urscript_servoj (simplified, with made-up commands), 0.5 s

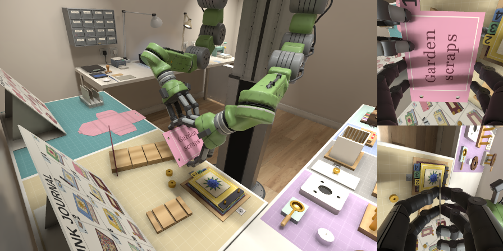R joints -8 -13 59 60 80 -111 -42, 509 38 191, 7 71 -70, -7 71 70, 0, tips 18 -6 147, 18 7 146, -18 6 147, -18 -7 146. L joints 7 5 59 27 84 -114 -61, 579 77 164, 5 -72 -69, 7 69 -72, 105, tips 18 61 147, 18 -60 147, -18 -60 147, -18 60 147. Torso joints 792. Base. Camera 986 395 518, -69 -53 -49, -63 78 5
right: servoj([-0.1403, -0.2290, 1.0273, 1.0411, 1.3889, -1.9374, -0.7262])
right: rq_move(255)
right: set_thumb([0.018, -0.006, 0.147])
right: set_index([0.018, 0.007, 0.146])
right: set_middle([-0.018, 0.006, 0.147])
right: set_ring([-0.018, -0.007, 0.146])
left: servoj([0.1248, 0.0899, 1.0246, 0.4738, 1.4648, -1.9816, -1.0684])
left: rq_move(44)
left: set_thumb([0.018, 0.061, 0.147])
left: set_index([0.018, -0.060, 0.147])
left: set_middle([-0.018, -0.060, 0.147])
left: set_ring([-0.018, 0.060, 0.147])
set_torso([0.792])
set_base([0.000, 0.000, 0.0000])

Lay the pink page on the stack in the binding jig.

right: servoj([-0.1398, -0.2301, 1.0280, 1.0423, 1.3891, -1.9373, -0.7260])
right: rq_move(217)
right: set_thumb([0.018, -0.018, 0.147])
right: set_index([0.018, 0.017, 0.147])
right: set_middle([-0.018, 0.017, 0.147])
right: set_ring([-0.018, -0.017, 0.146])
left: rq_move(74)
left: set_thumb([0.018, 0.057, 0.147])
left: set_index([0.018, -0.051, 0.148])
left: set_middle([-0.018, -0.049, 0.148])
left: set_ring([-0.018, 0.051, 0.148])
